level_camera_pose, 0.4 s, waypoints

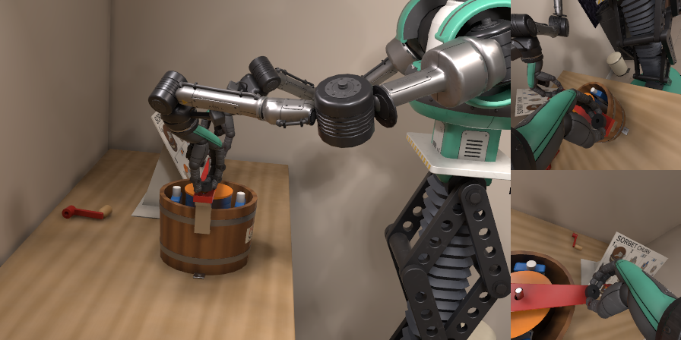R -56 430 1546, 0 100 -1, -85 0 52, 24, tips 16 28 124, 24 66 125, 7 67 126, -10 43 56, -22 42 51. L -67 433 1302, 0 100 1, -57 0 -82, 24, tips 15 -28 124, 24 -66 125, 6 -66 125, -10 -42 56, -22 -42 51. Base. Camera 645, 2 29 96, 100 -8 0
R486608637500600499415500552024t500500500i500500500m500500500r500500500l500500500 L483608576500600501443500418024t500500500i500500500m500500500r500500500l500500500 B500500500

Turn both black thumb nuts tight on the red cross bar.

R486607637500600500400500492029t500496500i501503500m500503500l501499501 L484608576500600500501500400029t500503500i500497500m500497500
